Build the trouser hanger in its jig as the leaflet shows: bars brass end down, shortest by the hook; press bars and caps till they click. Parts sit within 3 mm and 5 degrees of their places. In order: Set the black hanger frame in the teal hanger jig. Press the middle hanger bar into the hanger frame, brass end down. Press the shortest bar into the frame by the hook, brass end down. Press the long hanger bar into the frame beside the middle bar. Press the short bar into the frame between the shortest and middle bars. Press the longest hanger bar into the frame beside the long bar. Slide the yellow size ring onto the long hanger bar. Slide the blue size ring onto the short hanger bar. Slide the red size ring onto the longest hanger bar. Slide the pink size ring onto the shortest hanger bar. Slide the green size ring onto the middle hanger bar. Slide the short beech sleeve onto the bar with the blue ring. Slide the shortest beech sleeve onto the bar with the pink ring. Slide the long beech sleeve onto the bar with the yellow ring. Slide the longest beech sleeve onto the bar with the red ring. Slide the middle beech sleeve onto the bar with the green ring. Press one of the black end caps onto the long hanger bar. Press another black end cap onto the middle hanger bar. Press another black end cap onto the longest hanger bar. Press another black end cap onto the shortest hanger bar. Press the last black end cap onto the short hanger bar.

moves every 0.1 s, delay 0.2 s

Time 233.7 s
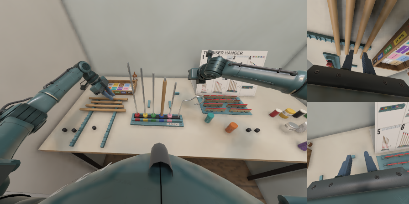C546 R554584379499567574600500501035e611539289 L434612367546589500502499600025e398568293 E503546

L500509497
L499513496
L499513497
L500514499
L501516500
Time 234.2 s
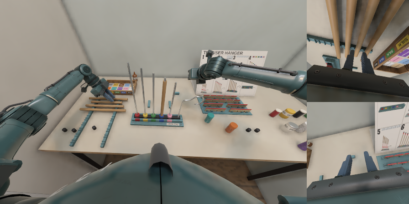C546 R554584379499567574600500501035e611539289 L434616366546589500502499600021e398569292 E503546

L500518500
L500518500
L499516500
L500512500
L500507500
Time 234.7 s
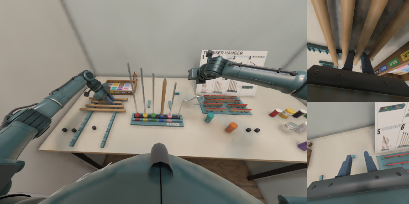C546 R554584379499567574600500501035e611539289 L434625366546589500502499600021e400572291 E503546

hold
hold
L500502500500500501479
L500501500
hold
hold
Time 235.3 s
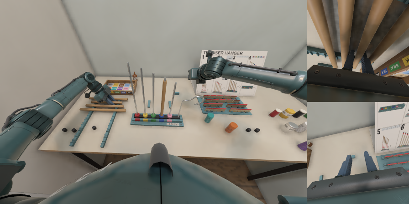C546 R554584379499567574600500501035e611539289 L434627366545589500502499600016e400573291 E503546

hold
L501497501
L501481501501501500500
L502461501502502501500
L507452502506506504500
L512454504510510507500
L517456506513513508500
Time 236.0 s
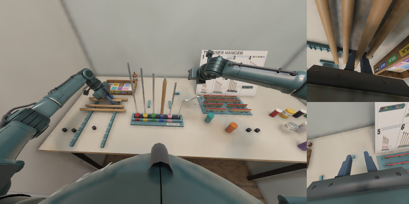C546 R554584379499567574600500501035e611539289 L434619366545589501503497600015e399571291 E503546

L518457507513513508500e499482507
L520457507513513508500
L520457507513513508500
L520458507513513508500
L520458507513513508500
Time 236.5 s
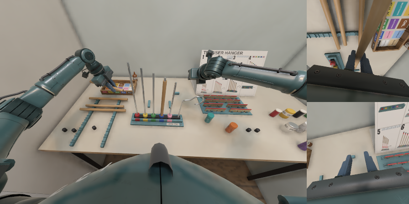C546 R554584379499567574600500501035e611539289 L442596369533594512525479594015e397562294 E503546

L521458507513513508500
L521457507513513508500
L520457508513513508500
L520457508513513508500
L521457507513512508500e513477510
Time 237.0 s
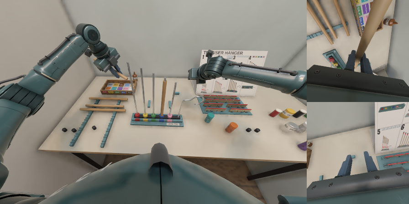C546 R554584379499567574600500501035e611539289 L453574373523593528550464578015e402553300 E503546

L522456507514512508500e513476509
L523458505514513508500e514475509
L525459503513513508500
L527460500513513508500
L530462497514513508500
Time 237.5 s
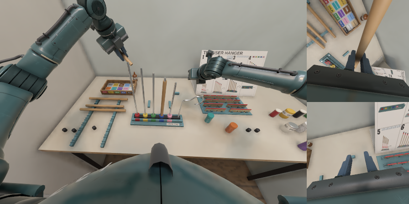C546 R554584379499567574600500501035e611539289 L464552376518588545572457555015e409542306 E503546

L534467492514513508500
L536472488513512509500
L537480482513512509500
L538488477513513508500
L538496473513513507500
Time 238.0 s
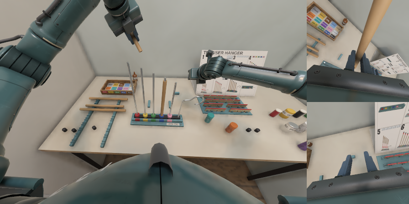C546 R554584379499567574600500501035e611539289 L480533374517578561588461526015e417532309 E503546

L537502471513513508500e508498502
L535507470513513508500
L534510469513513508500
L534512468512513508500
L533512468512513508500
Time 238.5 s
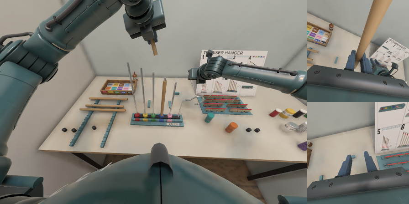C546 R554584379499567574600500501035e611539289 L500531360521564573596472497015e422531310 E503546

L533513469513513508500
L532515470513513508500
L525517476510510507500e515499502
L517517483507508505500
L511514490505505503500
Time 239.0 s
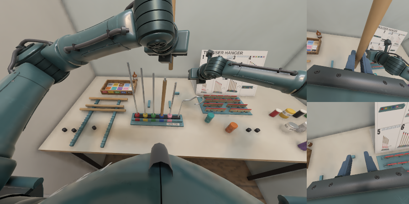C546 R554584379499567574600500501035e611539289 L517538344531551581595491470015e430532312 E503546

L506510494503503502500
L503505497501502501500
L502503498501501501500
hold
hold
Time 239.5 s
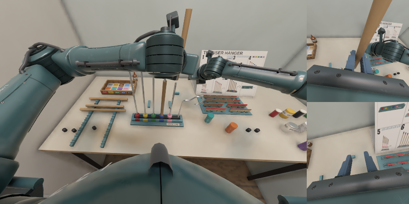C546 R554584379499567574600500501035e611539289 L523545338535546582592499461015e432534313 E503546

hold
L499503500499500499500
L499506501
L499507501
L500506500
